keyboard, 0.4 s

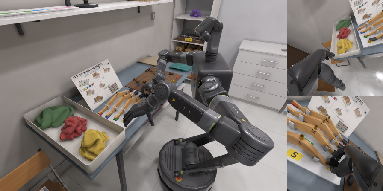R 23 726 1051, 0 100 0, -83 0 56, 21, tips 15 29 124, 23 65 125, 6 65 125, -10 43 56, -22 42 51. L -17 512 524, 0 100 0, 99 0 -17, 96, tips 15 12 123, 21 -106 124, 4 -106 125, -13 -107 122, -28 -104 102. Base. Camera 806, 0 57 82, 100 0 0

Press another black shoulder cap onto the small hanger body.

R> f9 s1 q1 x15
